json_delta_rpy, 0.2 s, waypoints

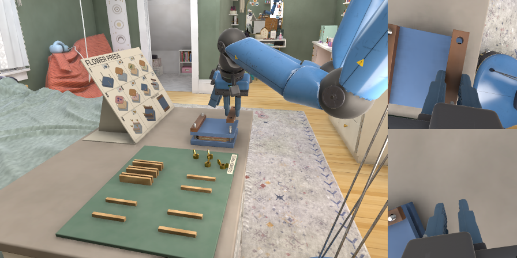R 538 -313 82, 34 -7 -94, -20 -98 0, 20. L 453 -165 99, 1 -35 -94, -100 -2 -1, 21. Base. Camera 354 680 362, 24 -90 -36, -97 -25 -2

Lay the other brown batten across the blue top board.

{"right": {"position": {"x": -0.1, "y": 0.1, "z": 0.1}}, "left": {"position": {"x": -0.6, "y": 0.7, "z": -1.9}, "rotation": {"roll": 0.2, "pitch": 0.2, "yaw": 0.0}, "grip": 0.12}, "base": {"forward": 0.1, "left": -0.1, "turn_left": 0.0}}
